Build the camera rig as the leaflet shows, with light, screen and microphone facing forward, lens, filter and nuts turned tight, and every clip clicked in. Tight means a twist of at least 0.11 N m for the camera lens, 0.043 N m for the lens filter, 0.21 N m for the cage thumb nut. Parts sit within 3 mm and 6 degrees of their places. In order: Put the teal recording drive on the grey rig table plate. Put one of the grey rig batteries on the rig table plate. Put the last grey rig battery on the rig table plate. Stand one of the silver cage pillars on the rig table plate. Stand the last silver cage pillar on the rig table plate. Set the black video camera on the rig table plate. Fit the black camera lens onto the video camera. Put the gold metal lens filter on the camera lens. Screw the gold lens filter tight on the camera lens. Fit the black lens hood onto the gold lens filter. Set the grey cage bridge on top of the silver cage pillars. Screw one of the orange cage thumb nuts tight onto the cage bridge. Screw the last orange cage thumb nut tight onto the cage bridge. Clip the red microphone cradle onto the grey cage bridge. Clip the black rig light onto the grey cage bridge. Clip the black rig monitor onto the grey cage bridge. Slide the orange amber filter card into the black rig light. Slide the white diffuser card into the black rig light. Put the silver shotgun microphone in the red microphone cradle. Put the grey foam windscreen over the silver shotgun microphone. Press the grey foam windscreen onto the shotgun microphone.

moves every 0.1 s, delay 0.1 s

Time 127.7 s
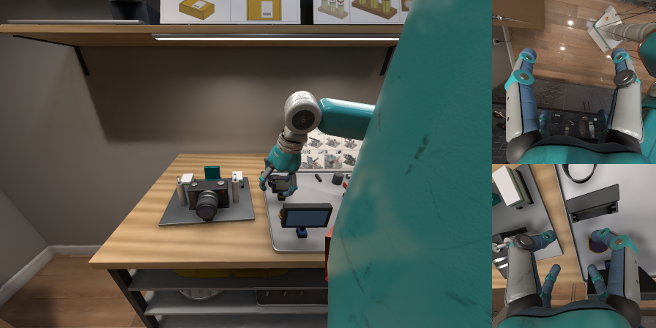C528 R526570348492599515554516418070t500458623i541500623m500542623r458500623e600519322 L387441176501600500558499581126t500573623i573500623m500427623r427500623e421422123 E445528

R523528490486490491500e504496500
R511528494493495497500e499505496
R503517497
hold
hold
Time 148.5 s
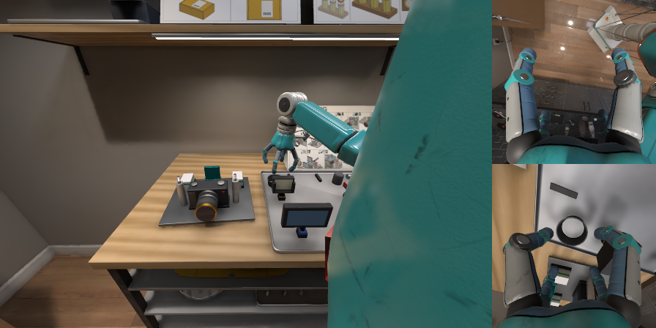C528 R530575385491600502448497415080t500453623i546500623m500547623r454500623e569538322 L387441176501600500558499581126t500573623i573500623m500427623r427500623e421422123 E445528

R501510502498506500500
hold
hold
R499510500t500501500i499500500m500499500r501500500
R498522500
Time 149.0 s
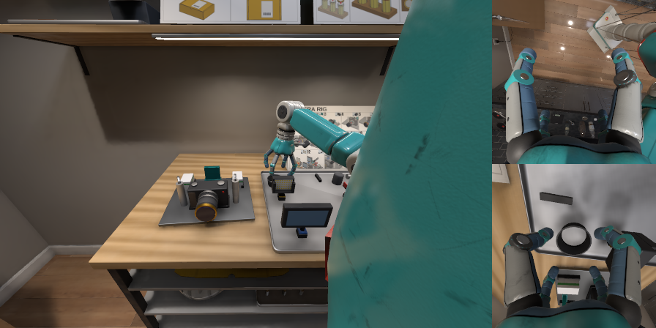C528 R530580386490600500441494420080t500453623i546500623m500547623r454500623e567539322 L387441176501600500558499581126t500573623i573500623m500427623r427500623e421422123 E445528

R498526499
R498523499
R499515499
R500507500
R500502500
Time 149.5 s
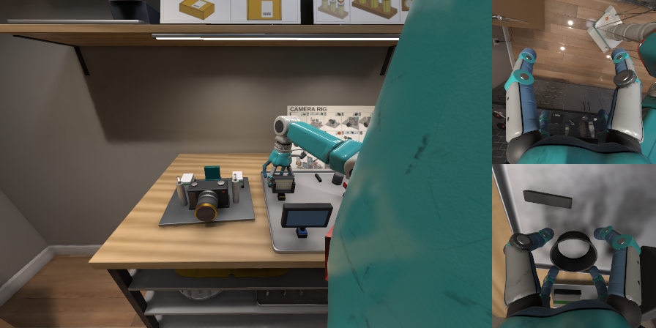C528 R529591386491600499441494420079t500454623i546500623m500546623r454500623e566540321 L387441176501600500558499581126t500573623i573500623m500427623r427500623e421422123 E445528

hold
hold
Rt500509500i492500500m500492500r508500500
Rt500512500i488500500m500488500r512500500
Rt500512500i488500500m500488500r512500500
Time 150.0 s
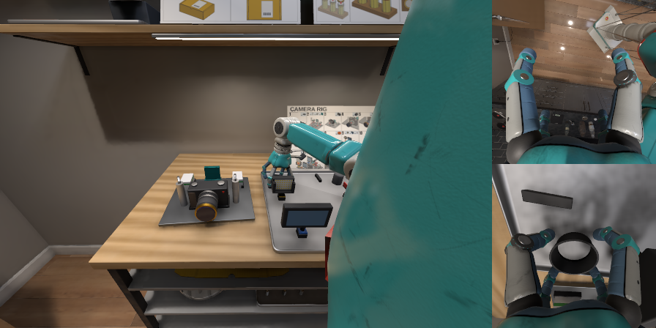C528 R529592386491600499441494420066t500461623i540500623m500541624r460500623e566540321 L387441176501600500558499581126t500573623i573500623m500427623r427500623e421422123 E445528

Rt500503500i494500499m500494499r506500499
Rt500509498i485500496m500486496r515500496
Rt500517494i475500491m500475491r525500491
Rt500521492i470500488m500471488r530500488
Rt500520493m500472489r529500489
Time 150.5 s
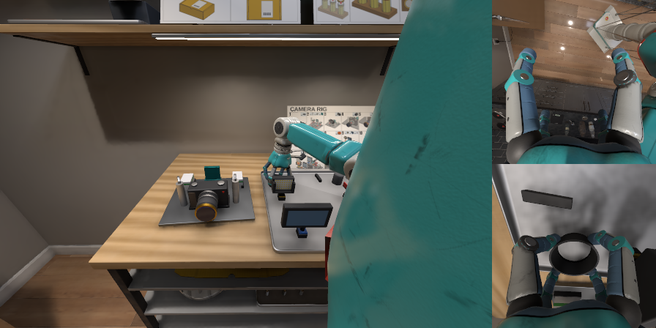C528 R529592386491600499441494420055t500466622i535500623m500535622r465500622e566540321 L387441176501600500558499581126t500573623i573500623m500427623r427500623e421422123 E445528

hold
hold
R500487500
R499475499501499499500
R495464496507491496500e506499499
R490459491513483493500e509500497
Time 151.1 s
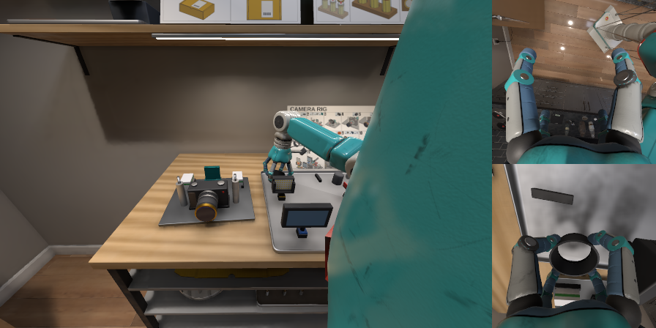C528 R528583385493600503445499416055t500466622i535500622m500535622r465500622e567540321 L387441176501600500558499581126t500573623i573500623m500427623r427500623e421422123 E445528

R484460486518476490500
R479465482522472488500
R475470477524470488500
R473473475525470489500
R471477473525471489500e513497498
